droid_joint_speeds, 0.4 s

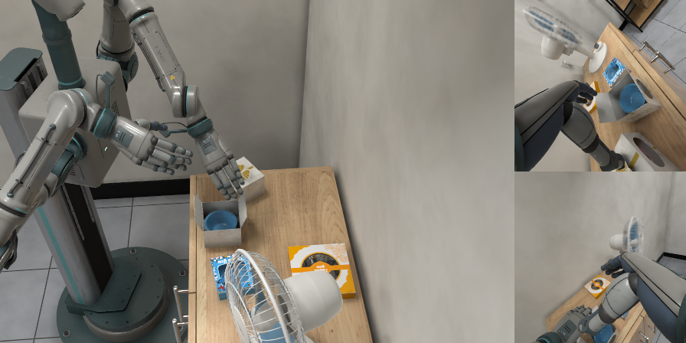R joints 151 88 88 141 58 101 -94, 399 -193 368, 55 60 -58, 74 -67 2, 93, tips 15 -10 122, 21 103 119, 4 105 123, -13 105 119, -28 101 98. L joints 169 -5 38 117 -28 -13 3, 464 -77 145, 32 18 -93, -52 86 -1, 93, tips 15 18 118, 21 -111 114, 4 -113 119, -13 -114 115, -28 -109 93. Torso joints 685. Camera 785 -1016 1198, -17 67 -72, 97 23 -1

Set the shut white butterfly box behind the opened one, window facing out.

[0.00, 0.00, 0.00, 0.00, 0.00, 0.00, 0.00, 0.00, 0.000, 0.000, 0.000, 0.000, 0.000, 0.000, 0.000, 0.000, 0.000, 0.000, 0.000, 0.000, 0.000, 0.000, 0.000, 0.01, 0.24, -0.03, 0.18, -1.41, -0.33, 1.56, 0.00, 0.000, 0.000, 0.000, 0.000, 0.000, 0.000, 0.000, 0.000, 0.000, 0.000, 0.000, 0.000, 0.000, 0.000, 0.000, 0.001]
